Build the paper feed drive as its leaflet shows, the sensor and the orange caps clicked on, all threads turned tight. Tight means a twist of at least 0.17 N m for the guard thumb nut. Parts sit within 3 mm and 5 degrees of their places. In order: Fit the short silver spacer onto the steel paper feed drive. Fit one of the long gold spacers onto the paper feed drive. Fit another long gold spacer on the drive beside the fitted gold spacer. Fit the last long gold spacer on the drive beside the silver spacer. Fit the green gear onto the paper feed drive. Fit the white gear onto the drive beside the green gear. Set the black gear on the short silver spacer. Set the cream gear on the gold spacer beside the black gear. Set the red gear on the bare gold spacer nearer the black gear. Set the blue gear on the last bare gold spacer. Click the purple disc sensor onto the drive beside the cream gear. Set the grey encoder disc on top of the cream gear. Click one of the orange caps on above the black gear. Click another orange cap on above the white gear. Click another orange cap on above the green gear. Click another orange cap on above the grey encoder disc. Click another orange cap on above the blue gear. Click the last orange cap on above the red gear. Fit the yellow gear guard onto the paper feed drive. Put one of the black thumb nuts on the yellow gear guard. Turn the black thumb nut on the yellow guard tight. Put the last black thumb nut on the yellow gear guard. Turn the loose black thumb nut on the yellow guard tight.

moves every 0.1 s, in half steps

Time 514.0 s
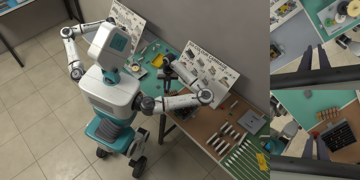C555 R533808459498598480600500491011e580755414 L444807556500600500530500405019e373741532

R439500592502512500500e475482607
R441500591502512502500
R441500591502512502500
R441502591502512502500
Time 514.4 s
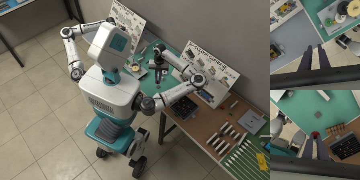C555 R520808478497598480598499482011e572752437 L444807556500600500530500405019e373742532

R439502592502512502500
R439500592502512502500
R441500591502510502500
R441502591502510502500
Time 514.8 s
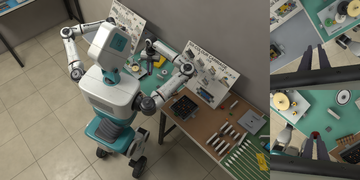C555 R507808498495598480597499474011e559751456 L444807556500600500530500405019e373742532

R441502591502512502500
R446504584502510502500
R451506573502508502500
R466510552
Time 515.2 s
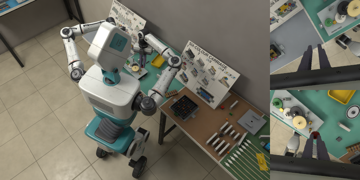C555 R495809516494598480594499467011e543751469 L444807556500600500530500405019e373742532

R482512530
R493508514
hold
hold
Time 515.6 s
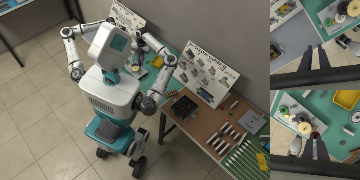C555 R492810520493598481594500466011e539751471 L444807556500600500530500405019e373742532

hold
R498514502
R496526503
R496532501
